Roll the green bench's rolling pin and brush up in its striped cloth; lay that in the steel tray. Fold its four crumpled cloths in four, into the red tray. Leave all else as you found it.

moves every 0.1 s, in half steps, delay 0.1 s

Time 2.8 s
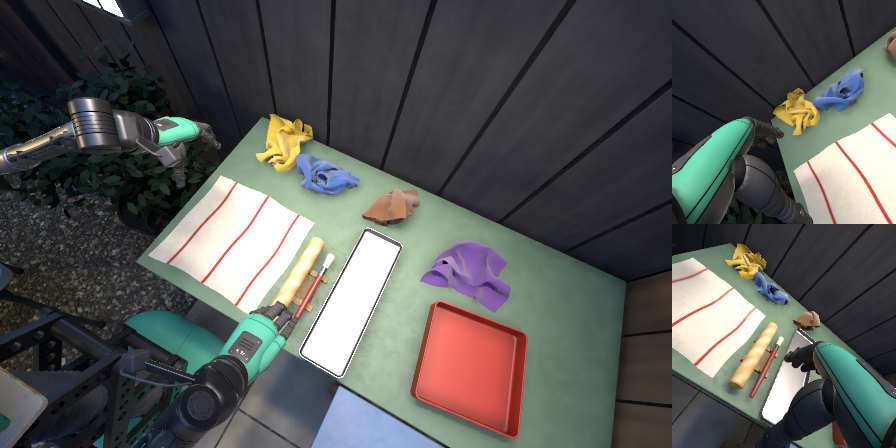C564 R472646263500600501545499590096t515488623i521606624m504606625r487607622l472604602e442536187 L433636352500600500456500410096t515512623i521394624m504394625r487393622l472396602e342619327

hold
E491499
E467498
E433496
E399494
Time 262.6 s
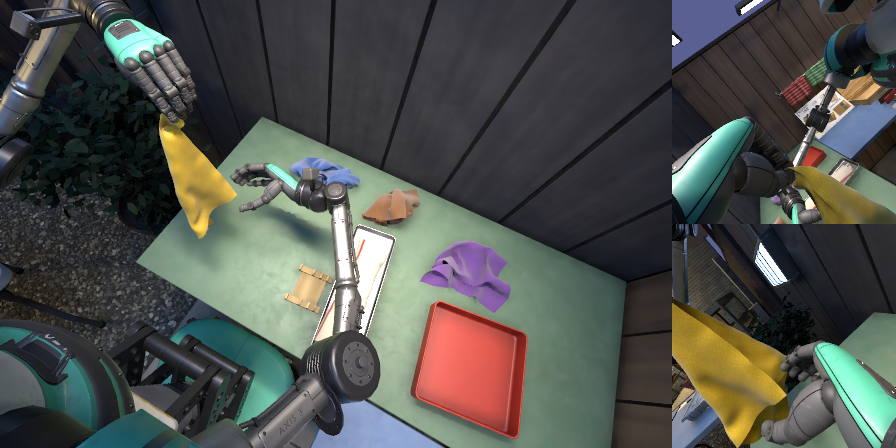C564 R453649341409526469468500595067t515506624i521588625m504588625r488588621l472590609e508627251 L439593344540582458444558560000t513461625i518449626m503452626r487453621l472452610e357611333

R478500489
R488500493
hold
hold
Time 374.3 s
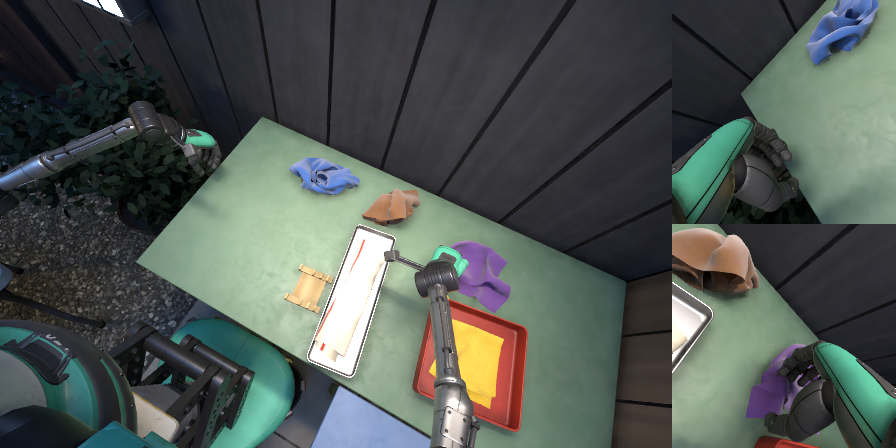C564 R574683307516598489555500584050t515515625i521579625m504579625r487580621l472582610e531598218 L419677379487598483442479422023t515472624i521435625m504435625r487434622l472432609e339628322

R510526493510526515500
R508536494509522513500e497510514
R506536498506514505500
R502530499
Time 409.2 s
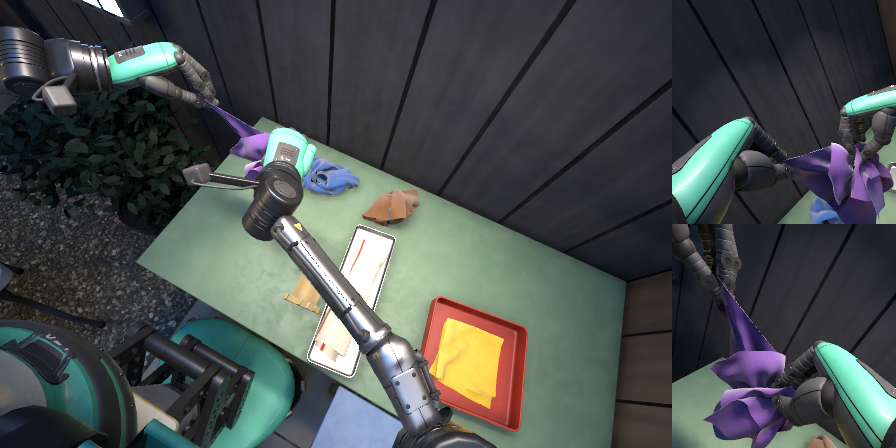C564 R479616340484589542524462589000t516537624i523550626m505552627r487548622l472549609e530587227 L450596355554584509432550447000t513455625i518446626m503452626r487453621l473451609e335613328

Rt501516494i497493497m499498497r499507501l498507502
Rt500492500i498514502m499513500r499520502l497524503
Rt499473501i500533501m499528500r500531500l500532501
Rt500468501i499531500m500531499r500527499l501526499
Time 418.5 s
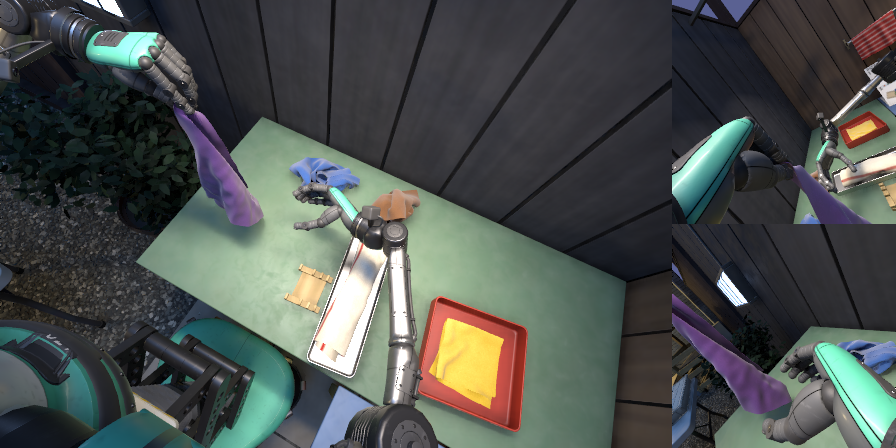C564 R487649332406534495495500600063t515508624i521586625m504585625r487586621l473588609e523619228 L442593348555582484420558517000t512456625i518448626m503450626r487453621l473451609e336614328

R490502510499490503500 L496498493502526499500
R490502510501490502500 L496498493502528499500
R488502508500492500500 L496498493503528501500
R488502508498490501500 L497498495503526501500
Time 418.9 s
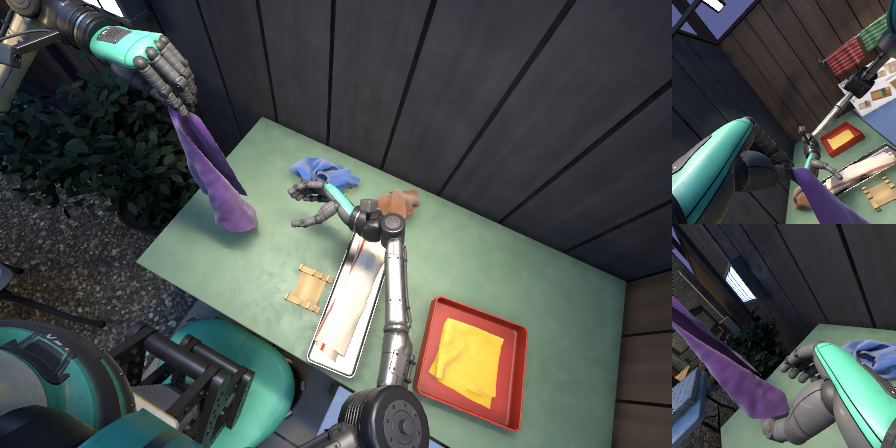C564 R486649333406533489488500599063t515508624i521586625m504585625r487586621l473588609e521620233 L441593347552582475424558530000t512456625i518448626m503450627r487453621l473451609e342614330

R490502507498490501500 L497500495502526499500
R488502508501490502500 L494498495502526499500
R488504508501490502500 L496498493500526500500
R488504508500490500500 L496498493500526500500
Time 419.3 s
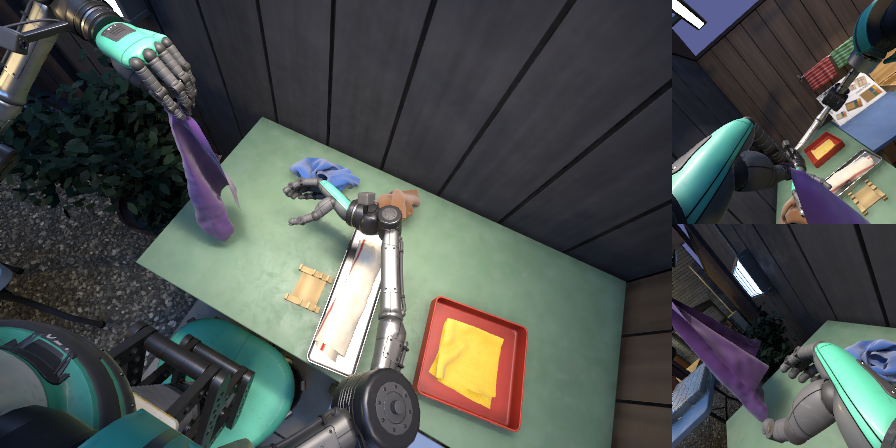C564 R483650335407532482481500598063t515508624i521586625m504585625r487586621l473588609e519620238 L440593345547582466433558547000t512456625i518448626m503450627r487453621l473451609e348613332

R490502507500492500500 L497498495502524499500
R492500506500494500500 L497498495502522499500
R493500504500494500500 L497498495500516500500
R495500503 L498500497501510502500
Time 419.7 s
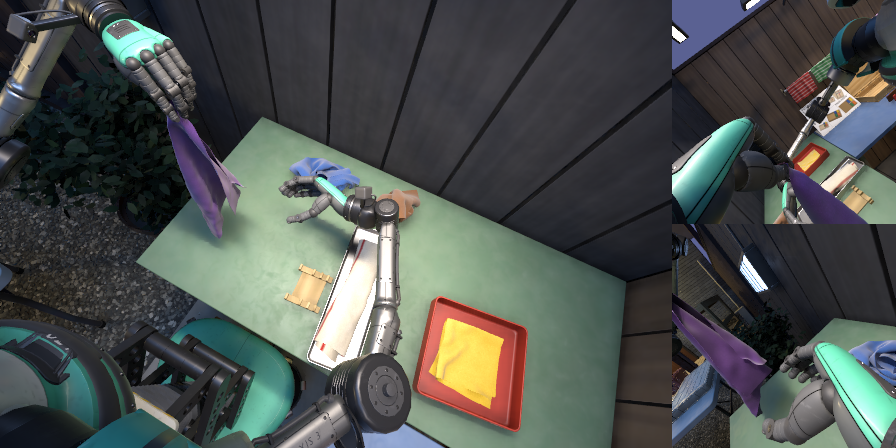C564 R481650336408531476475500597063t515508624i521586625m504585625r487586621l473588609e517621243 L439593344541582459442558557000t511457625i518449626m503449627r487453621l473451609e355611333

R497500502501498502500 L497500499501506502500
hold
hold
L502498499
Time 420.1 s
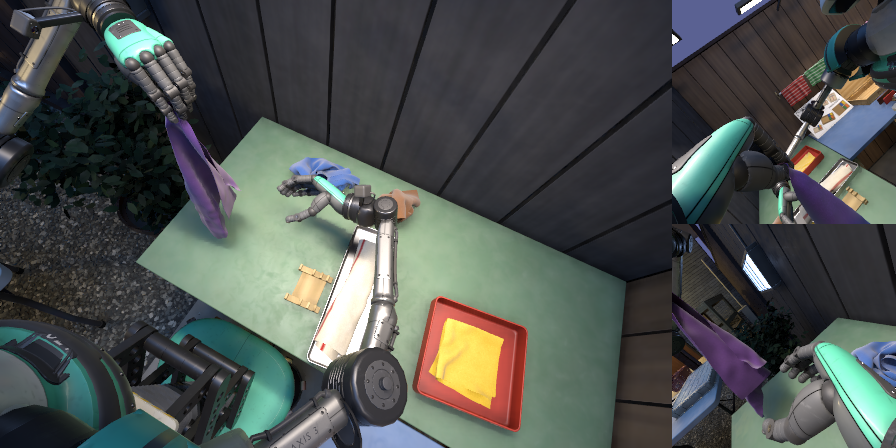C564 R481650336408531475474500596063t515508624i521586625m504585625r487586621l473588609e516621245 L439593344539582458444557560000t511457625i518449626m503449627r487453621l473451609e357610334

hold
hold
hold
hold
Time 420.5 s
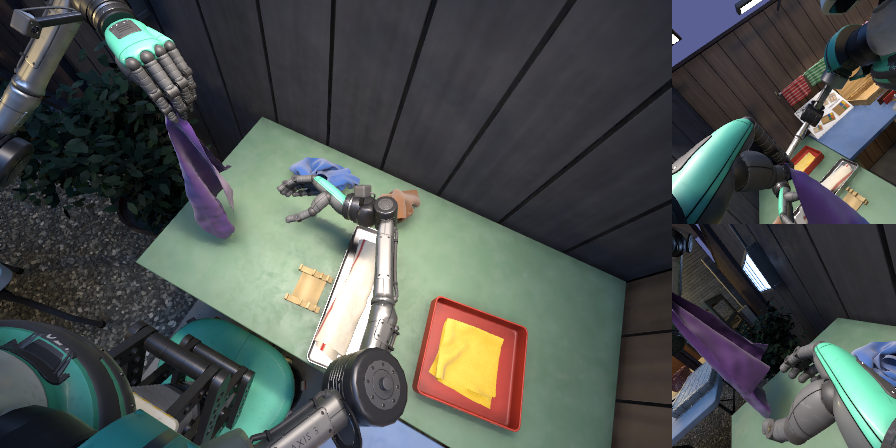C564 R481650336408531475474500596063t515508624i521586625m504585625r487586621l473588609e516621245 L439592344539582458444557560000t511457625i518449626m503449627r487453621l473451609e357610334

hold
hold
hold
hold
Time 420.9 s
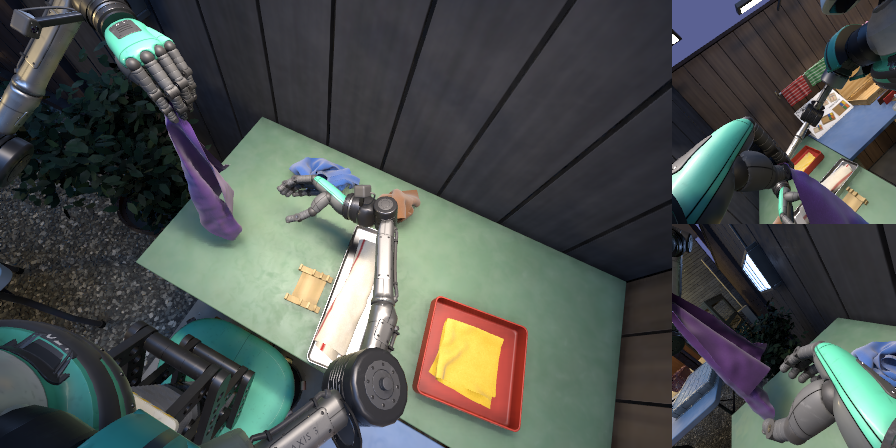C564 R481651336408531475474500596063t515508624i521586625m504585625r487586621l473588609e516621245 L439592344539582458444557560000t511457625i518449626m503449627r487453621l473451609e357610334

hold
hold
hold
hold
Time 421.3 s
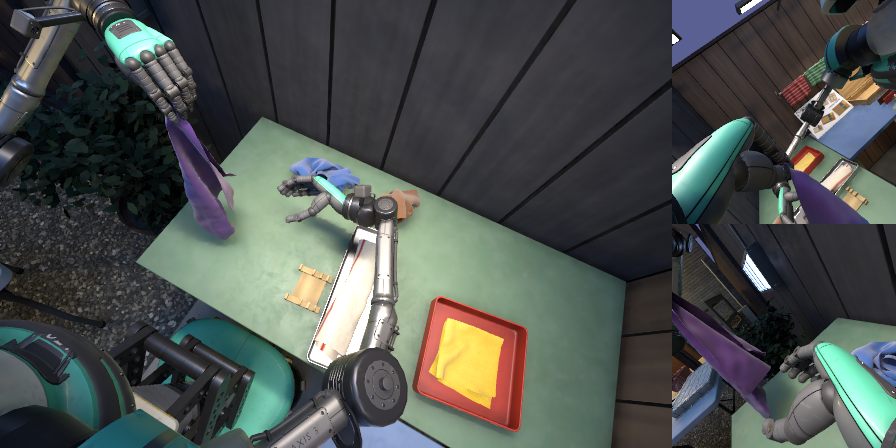C564 R481651336408531475474500596063t515508624i521586625m504585625r487586621l473588609e516621245 L439593344539582458444557560000t511457625i518449626m503449627r487453621l473451609e357610334

hold
hold
hold
hold
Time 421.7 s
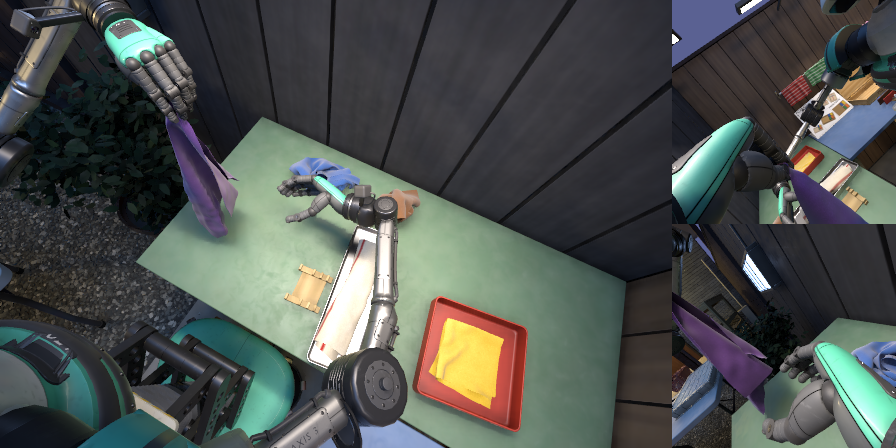C564 R481650336408531475474500596063t515508624i521586625m504585625r487586621l473588609e516621245 L439593344539582458444557560000t511457625i518449626m503449627r487453621l473451609e357610334

hold
hold
hold
hold
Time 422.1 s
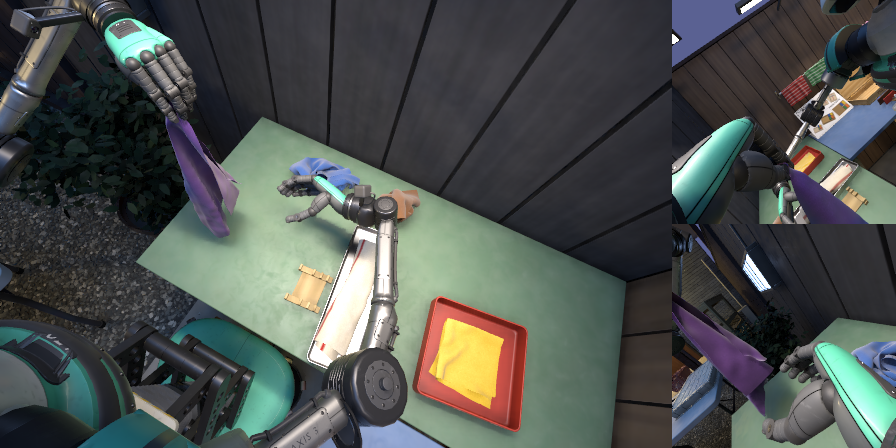C564 R481650336408531475474500596063t515508624i521586625m504585625r487586621l473588609e516621245 L439592344539582458444557560000t511457625i518449626m503449627r487453621l473451609e357610334

hold
hold
hold
hold
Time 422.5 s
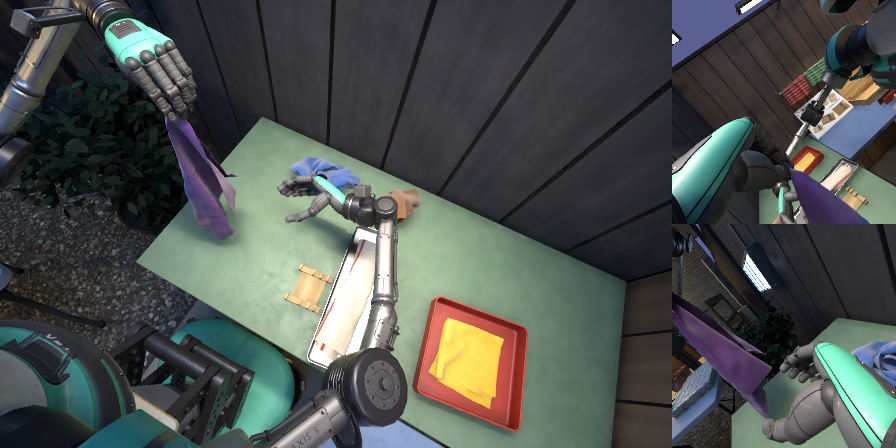C564 R481650336408531475474500596063t515508624i521586625m504585625r487586621l473588609e516621245 L439593344539582458444557560000t511457625i518449626m503449627r487453621l473451609e357610334

hold
hold
hold
hold
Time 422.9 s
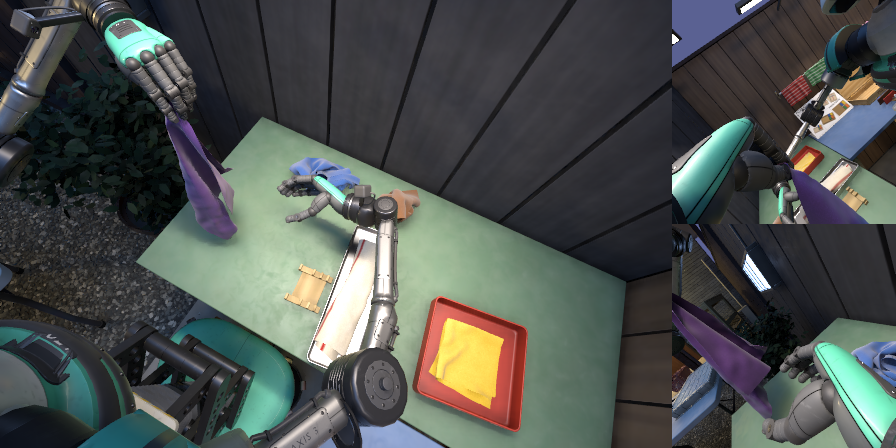C564 R481650336408531475474500596063t515508624i521586625m504585625r487586621l473588609e516621245 L439592344539582458444557560000t511457625i518449626m503449627r487453621l473451609e357610334

hold
hold
hold
hold
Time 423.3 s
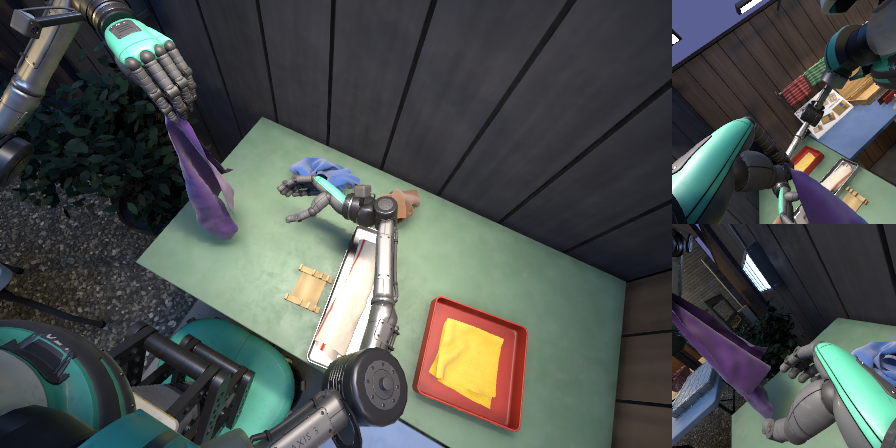C564 R481650336408531475474500596063t515508624i521586625m504585625r487586621l473588609e516621245 L439593344539582458444557560000t511457625i518449626m503449627r487453621l473451609e357610334

hold
hold
hold
hold
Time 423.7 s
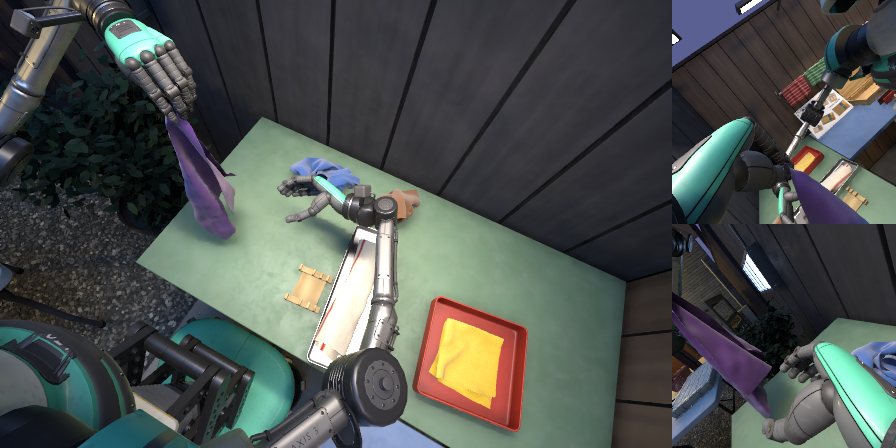C564 R481650336408531475474500596063t515508624i521586625m504585625r487586621l473588609e516621245 L439593344539582458444557560000t511457625i518449626m503449627r487453621l473451609e357610334

hold
hold
hold
hold
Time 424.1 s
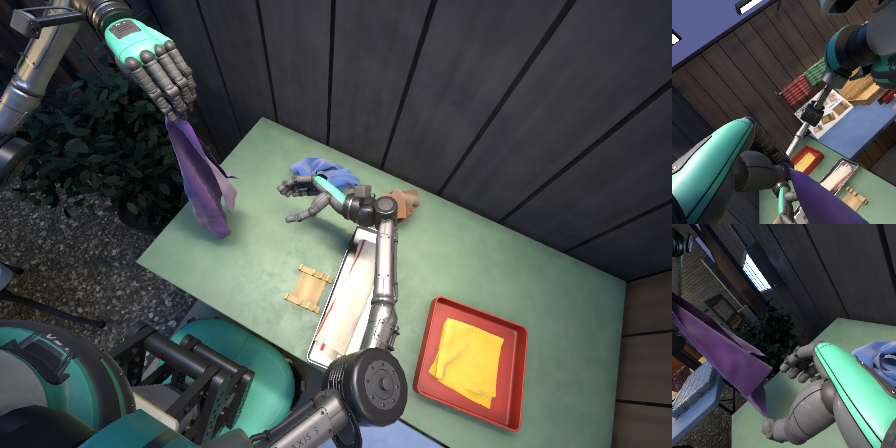C564 R481650336408531475474500596063t515508624i521586625m504585625r487586621l473588609e516621245 L439592344539582458444557560000t511457625i518449626m503449627r487453621l473451609e357610334

hold
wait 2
L500500500503498498500
L500500500507494500500
L499498498510492500500
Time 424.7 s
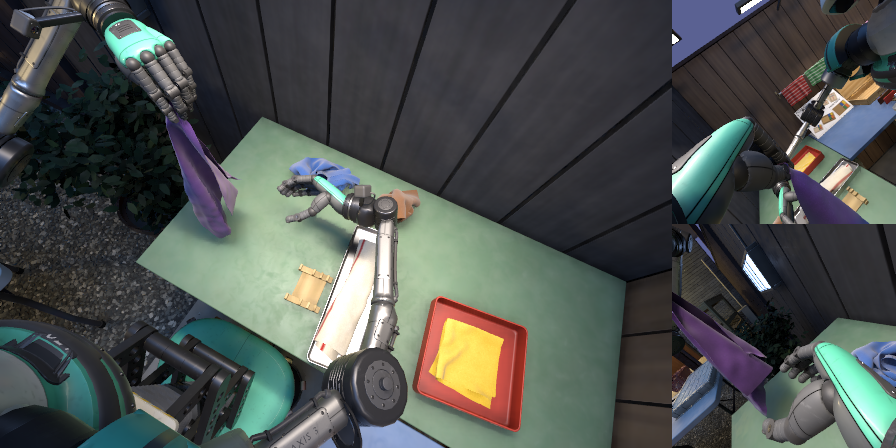C564 R481651336408531475474500596063t515508624i521586625m504585625r487586621l473588609e516621245 L439593344540582459444557560000t511457625i518449626m503449627r487453621l473451609e357610334

L499498498513488501500
L500498500517486500500e471492500
L500498500520484501500
L502496499521484503500
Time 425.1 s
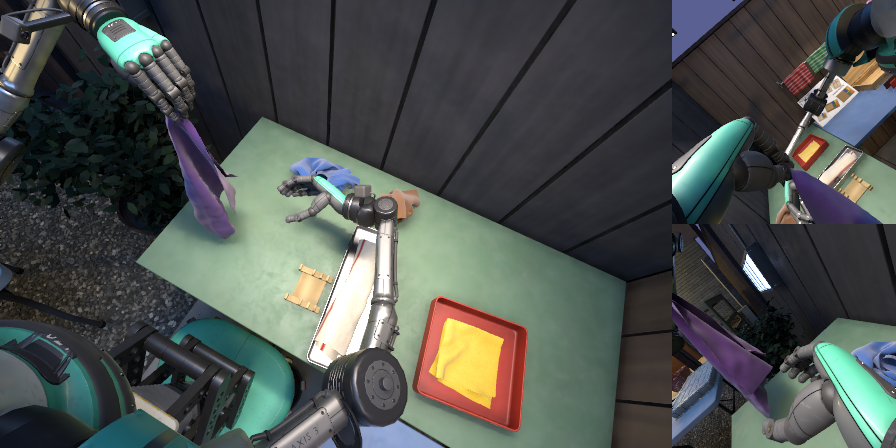C564 R481651336408531475474500596063t515508624i521586625m504585625r487586621l473588609e516621245 L439593344542586470438551560000t511457625i518449626m503449627r487453621l473451609e352610334

L502498499521484503500
L502498499520484501500
L501500497520484501500
L501498497520484501500
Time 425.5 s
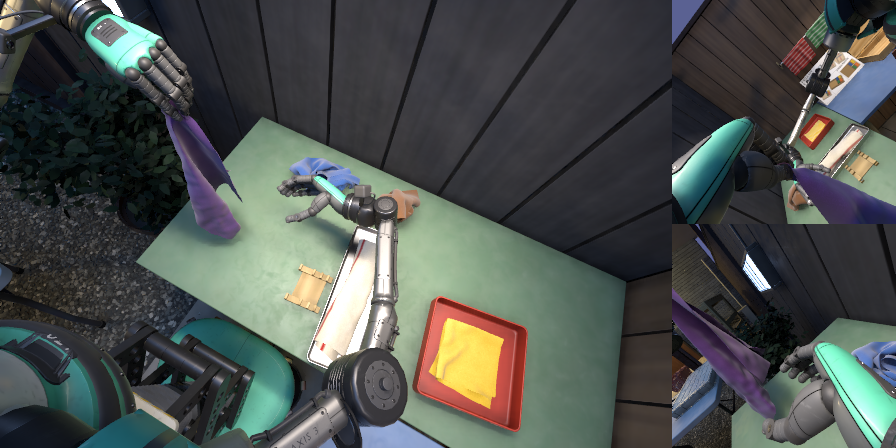C564 R481650336408531475474500596063t515508624i521586625m504585625r487586621l473588609e516621245 L439593345543590488431541559000t512456625i518448626m503449627r487453621l473451609e347608333

L502498499521482503500
L502498499521482503500
L502500499520484501500
L502500499520484501500
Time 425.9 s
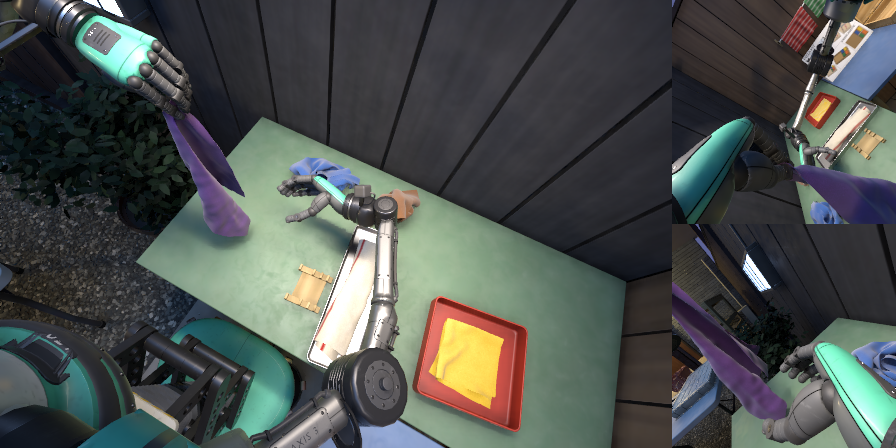C564 R481650336408531475474500596063t515508624i521586625m504585625r487586621l473588609e516621245 L440592345542591506423531555000t512456625i518448626m503449627r487453621l473451609e343607333

L502500499521484503500
L502498499523484501500
L502498499522484500500
L502500499520484501500
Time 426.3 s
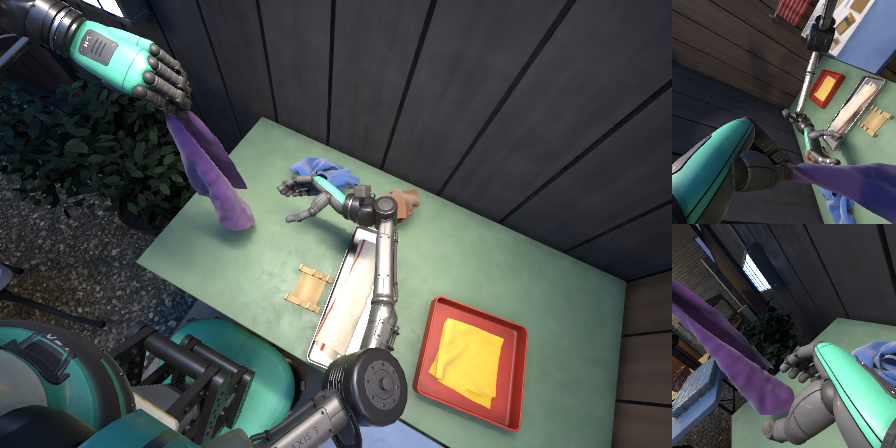C564 R481650336408531475474500596063t515508624i521586625m504585625r487586621l473588609e516621245 L440592346539589525417523550000t512456625i518448626m503450627r487453621l473451609e339605332

L502500499520484501500
L503500501521484503500
L504500499521484503500
L504500499521482503500
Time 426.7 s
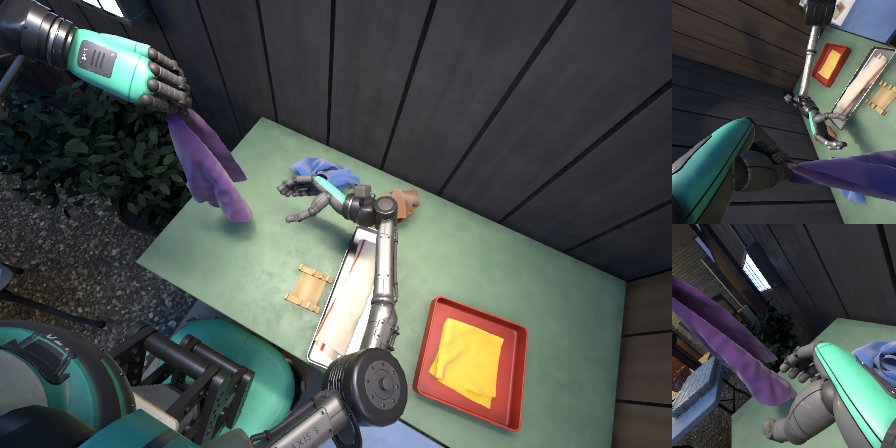C564 R480650336408531475474500596063t515508624i521586625m504585625r487586621l473588609e516621245 L440592347534584542411515543000t512456625i518448626m503450627r487453621l473451609e337604332

L503500498520482501500
L502502499518486502500
L502500499516488502500
L502500499513490501500
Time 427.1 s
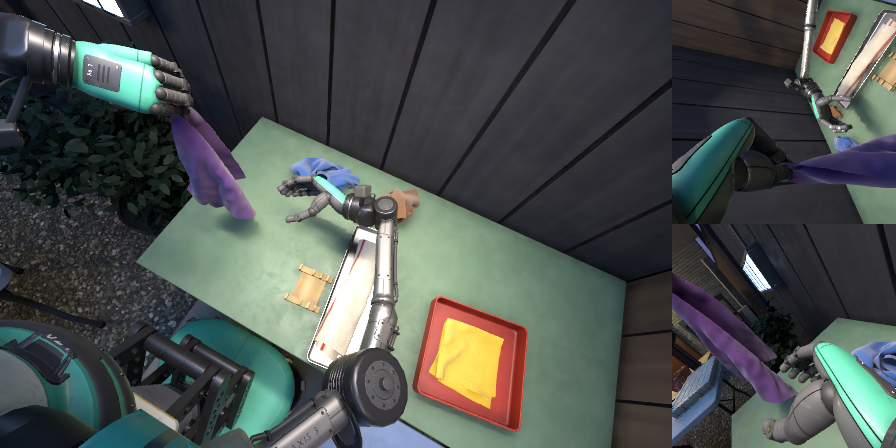C564 R481650336408531475474500596063t515508624i521586625m504585625r487586621l473588609e516621245 L441593347527578557406508534000t512456625i518448626m503450627r487453621l473451609e337602332

L502500499510494500500
hold
hold
L500500500500498500500
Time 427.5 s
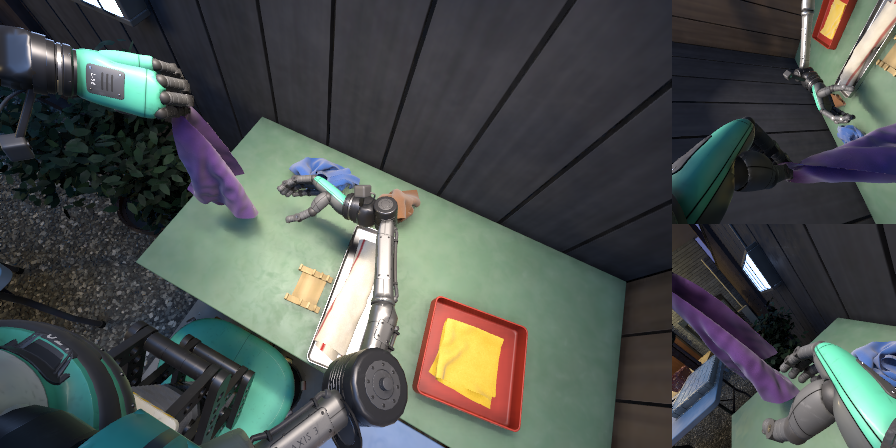C564 R481650336408531475474500596063t515508624i521586625m504585625r487586621l473588609e516621245 L441593347524574563405505530000t512456625i518448626m503450627r487453621l473451609e337601333

hold
hold
hold
hold
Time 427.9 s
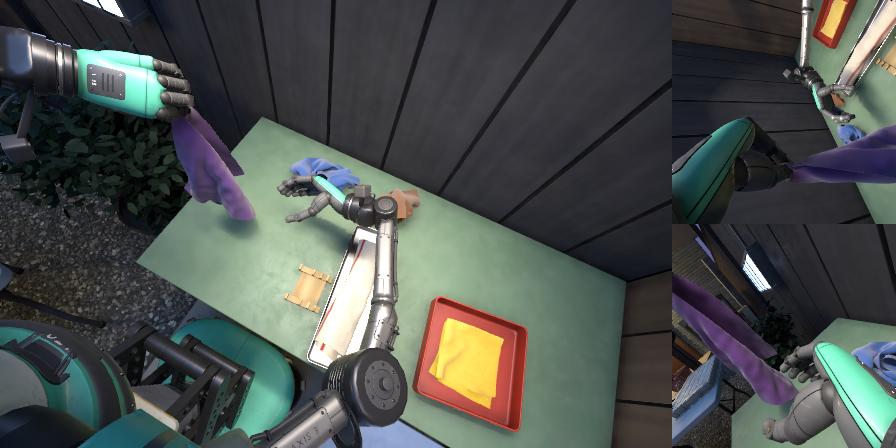C564 R481651336408531475474500596063t515508624i521586625m504585625r487586621l473588609e516621245 L441593347523574563404505529000t512456625i518448626m503450627r487453621l473451609e338601333

hold
hold
hold
hold
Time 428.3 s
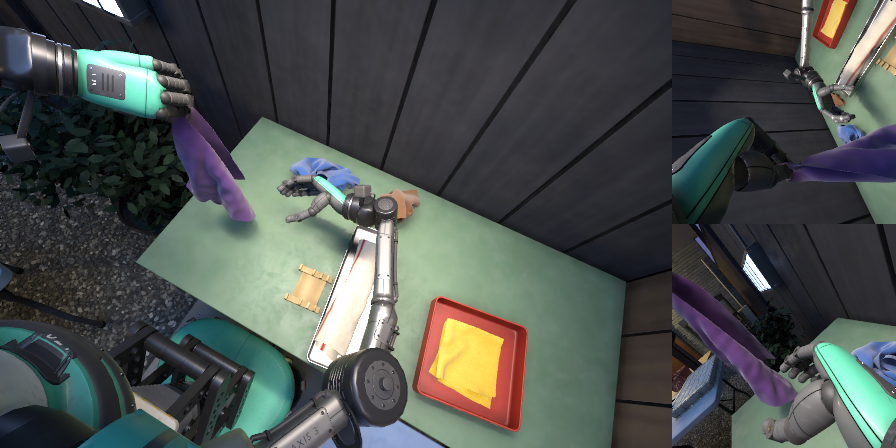C564 R481650336408531475474500596063t515508624i521586625m504585625r487586621l473588609e516621245 L441593347523574563404505529000t512456625i518448626m503450627r487453621l473451609e338601333

hold
hold
hold
hold
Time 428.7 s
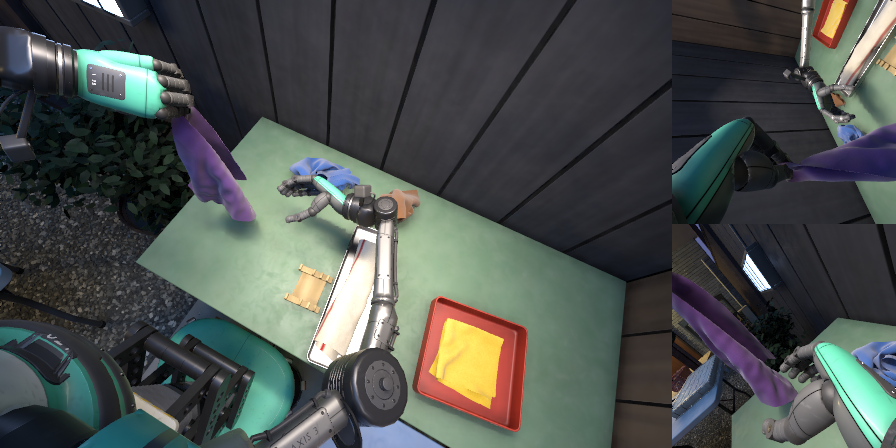C564 R481650336408531475474500596063t515508624i521586625m504585625r487586621l473588609e516621245 L441593347523574563404505529000t512456625i518448626m503450627r487453621l473451609e338601333

hold
hold
hold
hold
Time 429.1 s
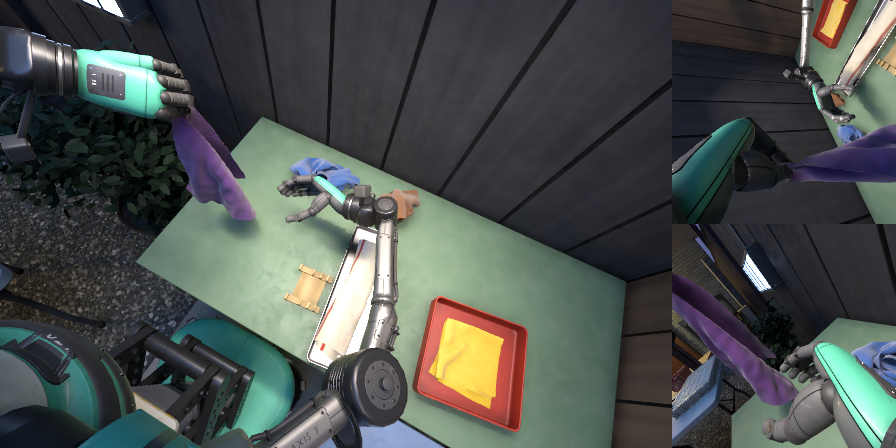C564 R481650336408531475474500596063t515508624i521586625m504585625r487586621l473588609e516621245 L441593347523574563404505529000t512456625i518448626m503450627r487453621l473451609e338601333

hold
hold
hold
hold
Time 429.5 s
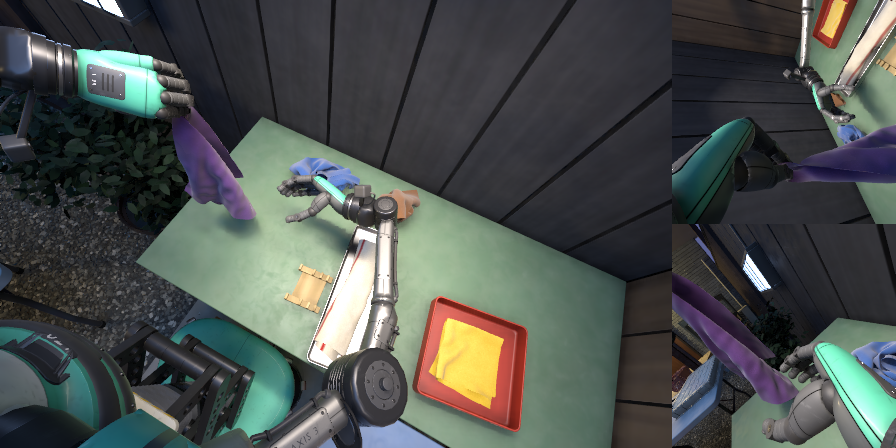C564 R481650336408531475474500596063t515508624i521586625m504585625r487586621l473588609e516621245 L441593347523574563404505529000t512456625i518448626m503450627r487453621l473451609e338601333

hold
hold
hold
hold
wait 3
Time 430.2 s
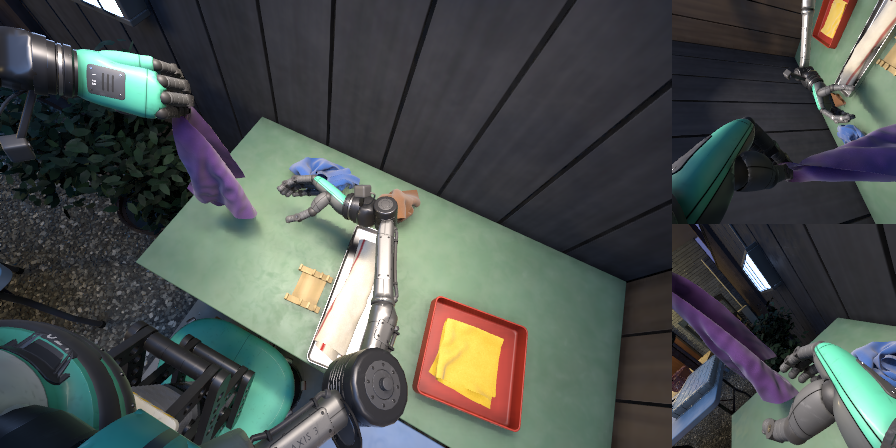C564 R481650336408531475474500596063t515508624i521586625m504585625r487586621l473588609e516621245 L441593347523574563404505529000t512456625i518448626m503450627r487453621l473451609e338601333

hold
hold
hold
hold
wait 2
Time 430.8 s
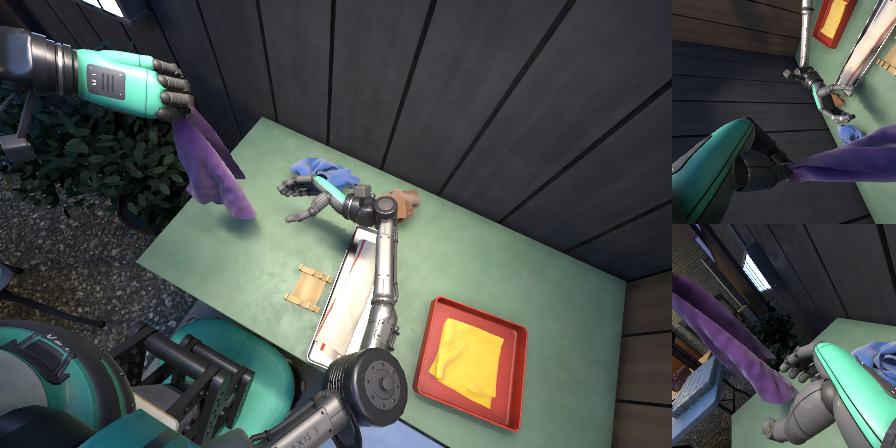C564 R481650336408531475474500596063t515508624i521586625m504585625r487586621l473588609e516621245 L441593347523574563404505529000t512456625i518448626m503450627r487453621l473451609e338601333

hold
hold
hold
hold
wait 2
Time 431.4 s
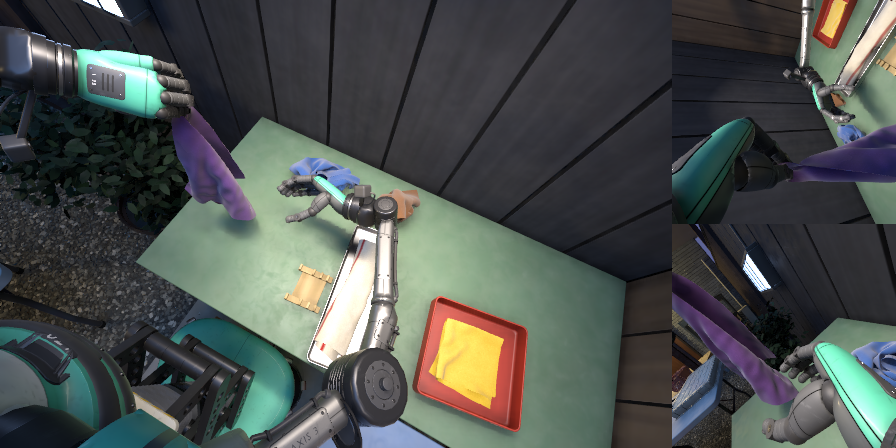C564 R481650336408531475474500596063t515508624i521586625m504585625r487586621l473588609e516621245 L441593347523574563404505529000t512456625i518448626m503450627r487453621l473451609e338601333

hold
hold
hold
hold
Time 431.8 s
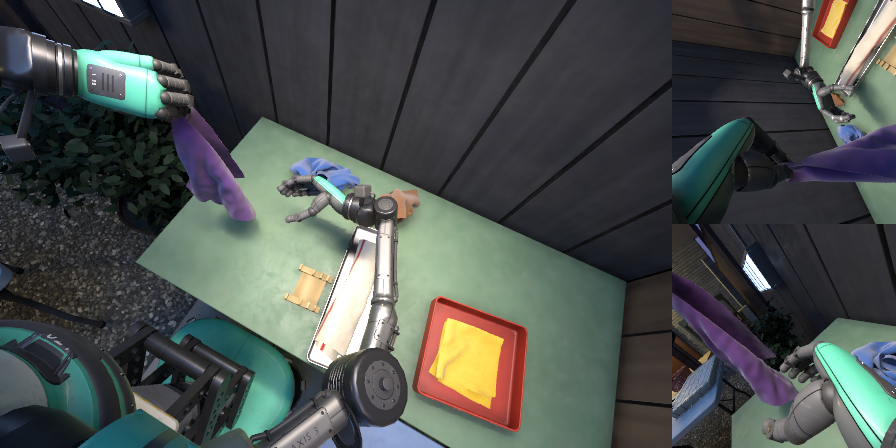C564 R481650336408531475474500596063t515508624i521586625m504585625r487586621l473588609e516621245 L441593347523574563404505529000t512456625i518448626m503450627r487453621l473451609e338601333

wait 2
R498500501t500505500i500495500m500495500r500495500l500494500 L497498499500504500500
R498502504498500501500 L497498499500508500500
R496502508498502501500t500505500i500495500m500495500r500495500l499495500 L496500498500510500500
R492502510t500504500i500496500m500496500r500496500l499497500 L496500498500514500500
R491504511500502500500t500502500i500499500m500499500 L497498495500518500500
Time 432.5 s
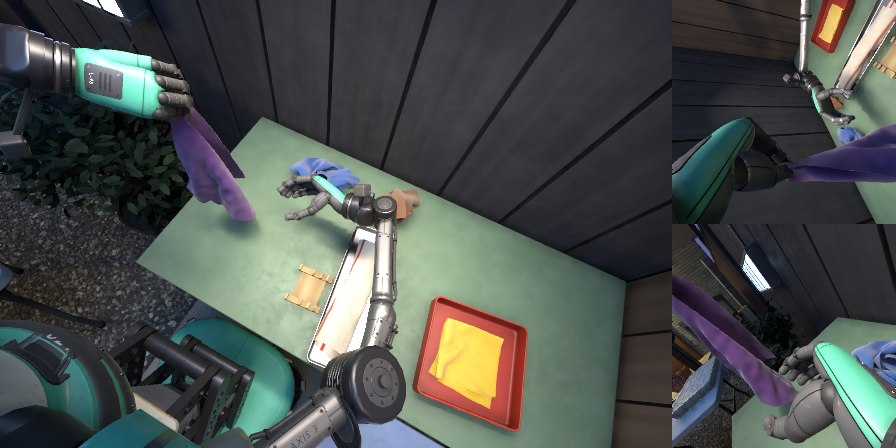C564 R480651337408530475474500597054t515512624i521581625m504581625r487581621l473582609e515621246 L441593347526574562406505533000t512456625i518448626m503450627r487453621l473451609e336602332

R489504512499502503500t501510499i500494499m500497499l500499500 L496498493500520500500
R487504513499504503500t500501500i500499500m500499500 L496500493500522500500
R488504515t500508499i500495500m500497500 L495500496500522500500
R490504514500504500500t500497500i500501500m500500501 L493500497500522500500
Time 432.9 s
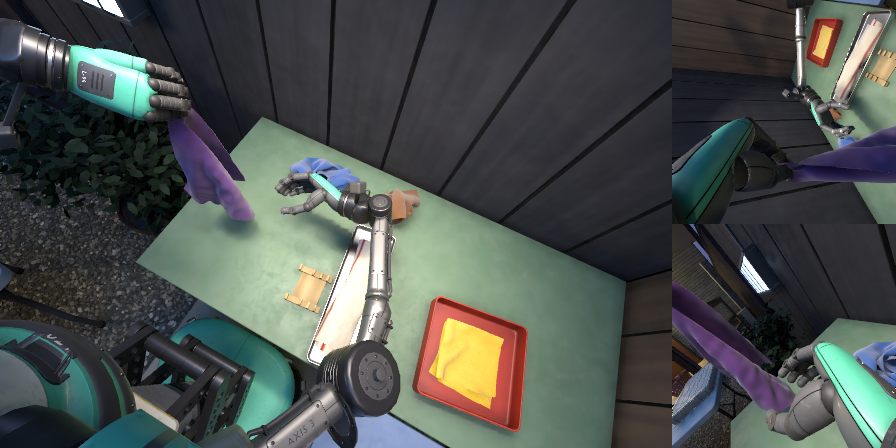C564 R478652340407529477476500597043t515519624i521576625m504578625r487578621l472580609e514622248 L440593346534574558411505546000t512457625i518448626m503450627r487453621l473451609e334603331

R488504515499502503500t500497500i500501500 L495500496498522501500
R487506513499502503500m500501500 L494500495498522501500
R487506513 L497498495500522500500
R489504512498504501500 L495500496500520500500
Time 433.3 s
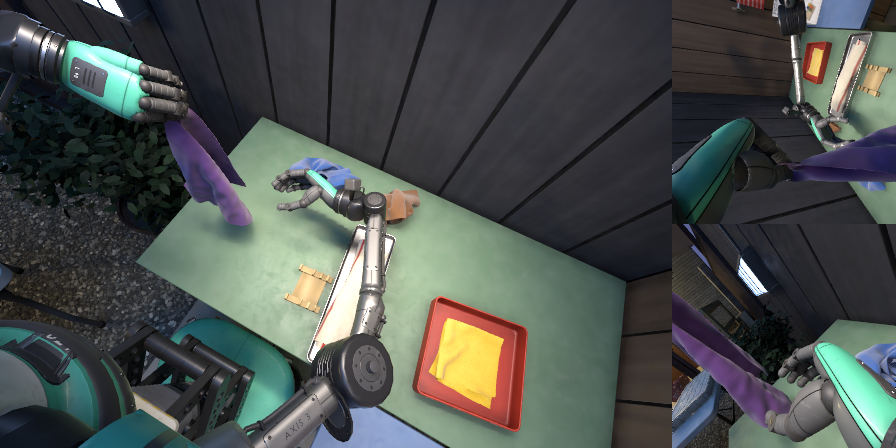C564 R476653343406527478477500597046t515516624i521577625m504577626r487578621l472580609e511623250 L439593345543574552420505559000t512457625i518449626m503450627r487453621l473451609e333604331

R487504513 L495500496500520500500
R492504513501504502500 L495500496500520500500
R491504511501502502500 L497498495500518500500e500498500
R493502507e489508505 L498498497500512500500
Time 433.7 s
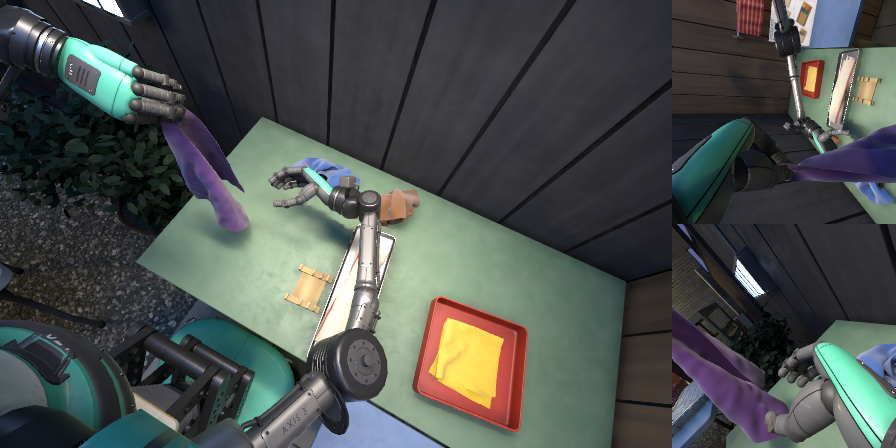C564 R473654346406527480479500598047t515516624i521577625m504578625r487578621l472580609e510624252 L439593344550574545429505570000t512457625i518449626m503450627r487453621l473451609e334605330

R495500506e489510502 L499498498500508500500
R499502503500502500500e496508501
L500500500500502500500
hold
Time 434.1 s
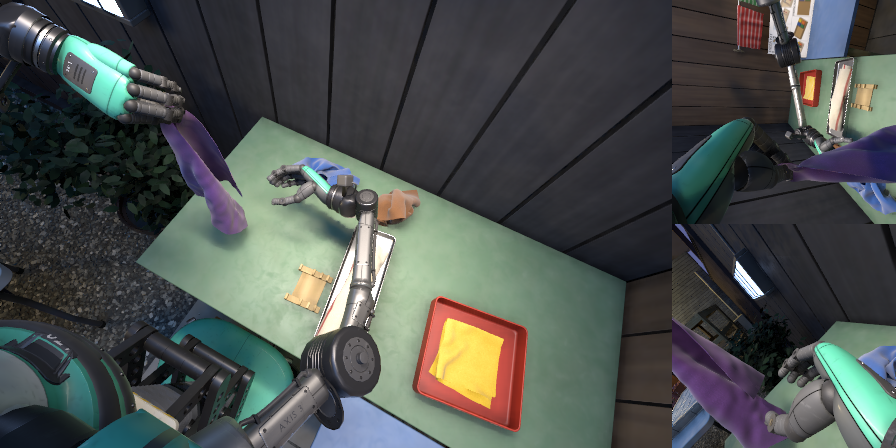C564 R472654347405526481480500598047t515516624i521577625m504578625r487578621l472580609e508626253 L439593343553574541434505575000t511457625i518449626m503450627r487453621l473451609e334605331

R499498498
hold
hold
hold
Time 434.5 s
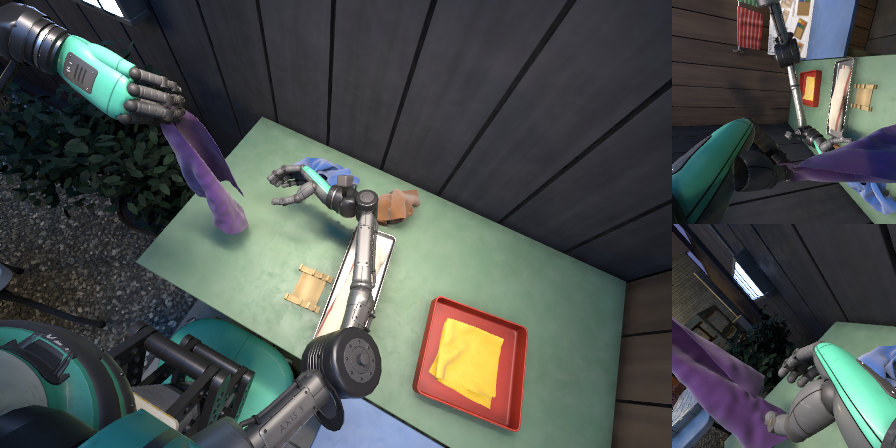C564 R472654347405526481481500598047t515516624i521577625m504578625r487578621l472580609e508625253 L439593343553574541434505575000t511457625i518449626m503450627r487453621l473451609e334605330

hold
hold
hold
hold
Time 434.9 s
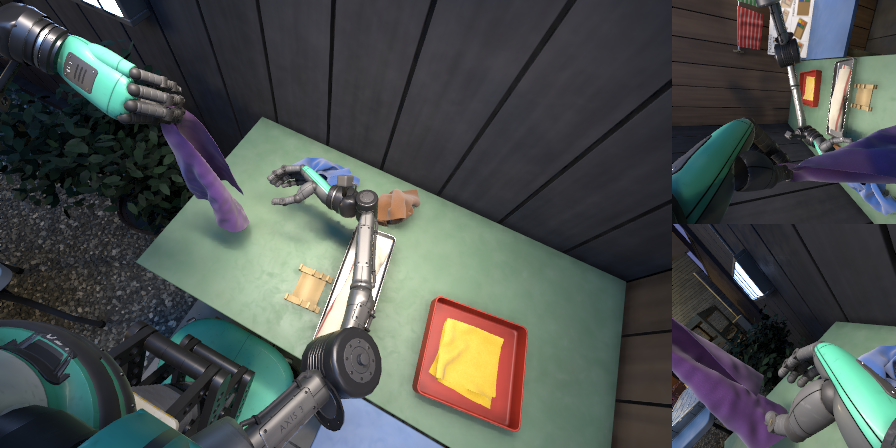C564 R472654347405526481481500598047t515516624i521577625m504578625r487578621l472580609e508625253 L439593343553574541434505575000t511457625i518449626m503450627r487453621l473451609e334605330

hold
hold
hold
hold
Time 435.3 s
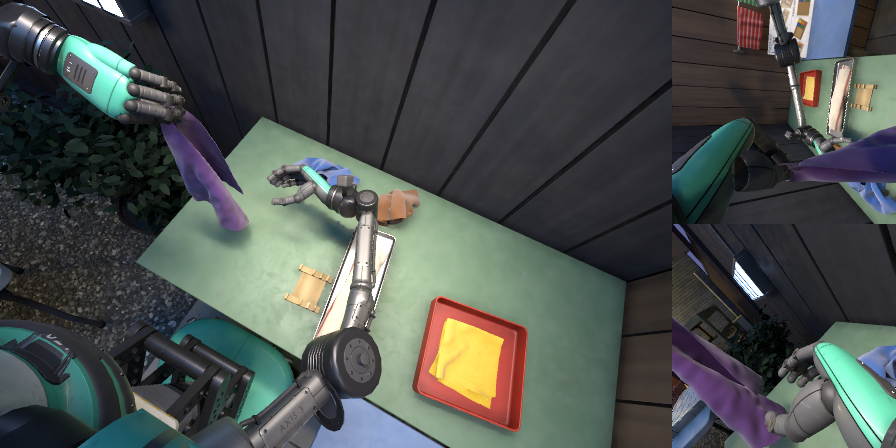C564 R472654347405526481481500598047t515516624i521577625m504578625r487578621l472580609e508625253 L439593343553574541434505575000t511457625i518449626m503450627r487453621l473451609e334605330

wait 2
R496500498500504500500t500505500i500495500m500495500r500495500l500495500
R491498497500508500500
R487496495500514500500t500505500i500495500m500495500r500495500l500495500
R484492494500518500500t500499500i500500501m500499500r500497500l500497500
R479492490500524500500t500506499i500497499m500498499
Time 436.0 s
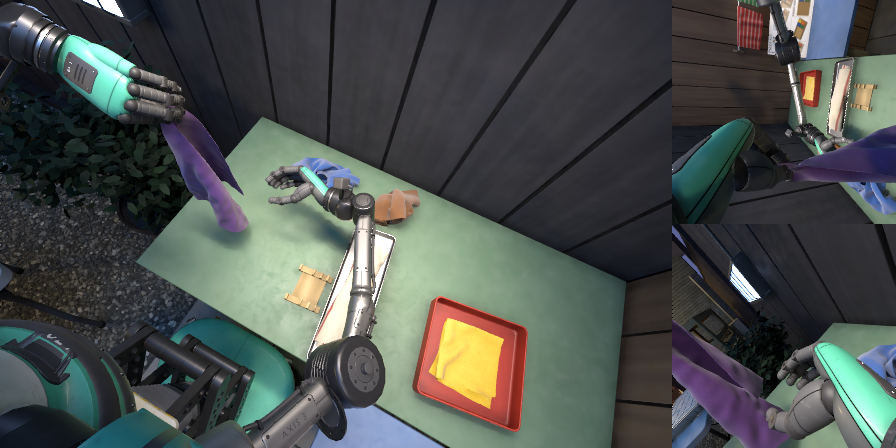C564 R471654347405526485484500599038t515520624i521573625m504573625r487574621l472576609e510627248 L439593343553574541434505575000t511457625i518449626m503450627r487453621l473451609e334605330

R474492491500526500500t500501500i500499500m500499500
R473492489500528500500t500504500i500496500m500498500
R473490489500528500500t501509498i500494499m500497499
R474490491501524502500t500500501i500501500m501500500
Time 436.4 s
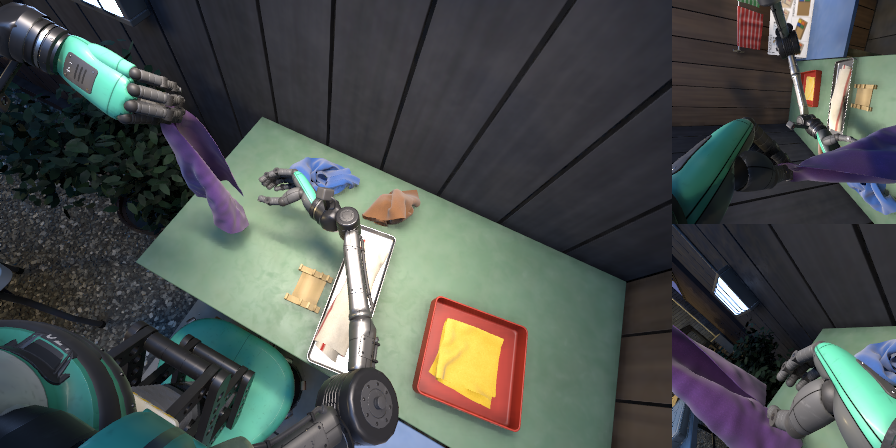C564 R467652346404526501501500600033t515523624i521571625m504571625r487572621l472574609e514629237 L439593343553574541434505575000t511457625i518449626m503450627r487453621l473451609e334605330

R478492493501520502500i500503500m500501500
R484496494500516500500t499495501
R489496495500512500500
R493498497
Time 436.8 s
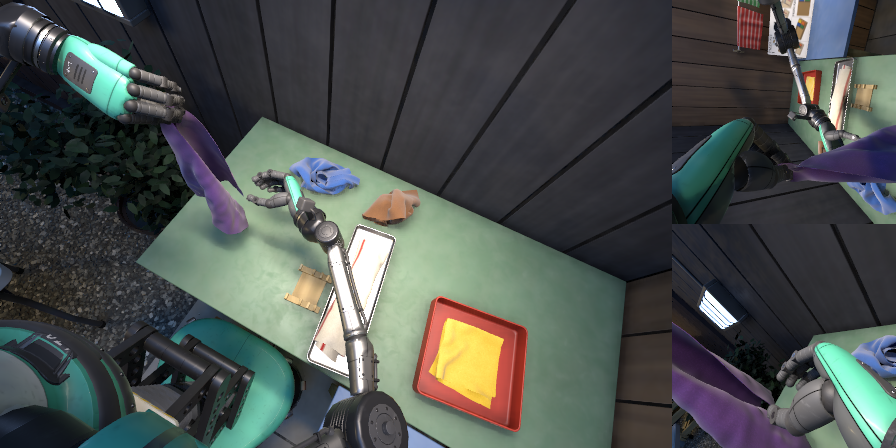C564 R462651345405526518519500598032t515523625i521571625m504571625r487572621l472574609e517629230 L439593343553574541434505575000t511457625i518449626m503450627r487453621l473451609e334605330

hold
hold
hold
hold
